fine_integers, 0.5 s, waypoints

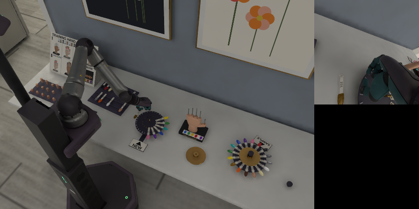R 466 -121 66, -1 -1 -100, 88 -48 0, 6, tips 17 32 107, 18 62 108, 6 43 74, -10 41 66, -21 39 59. Base. Camera -384 -880 1501, 50 39 -78, 57 -82 -4
46616,-12096,6646,26957,16076,-152,606,1740,3171,10676,1783,6205,10776,583,4349,7384,-1000,4061,6559,-2118,3940,5939,0,0,0

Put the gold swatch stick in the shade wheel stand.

45723,-7200,4307,31286,2912,-98,566,1756,3122,10711,1752,6174,10758,569,4375,7405,-1004,4065,6577,-2162,3969,5849,1,2,1
